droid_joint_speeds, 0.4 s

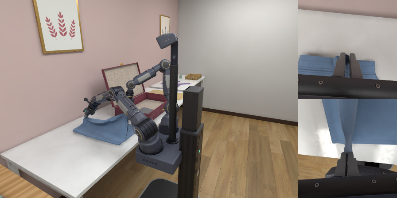R joints -19 18 18 111 -8 52 42, 348 17 972, 0 34 -94, 0 -94 -34, 2. L joints -26 68 -23 52 -19 29 30, 772 42 877, 67 0 -75, 0 -100 0, 8. Torso joints 443. Base. Camera -434 1040 1501, 47 -83 -31, -87 -49 -2

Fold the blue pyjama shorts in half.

[0.00, 0.00, 0.00, 0.00, 0.00, 0.00, 0.00, 1.00, 0.00, 0.00, 0.00, 0.00, 0.00, 0.00, 0.00, 0.93, 0.000, 0.000, 0.000, 0.000]
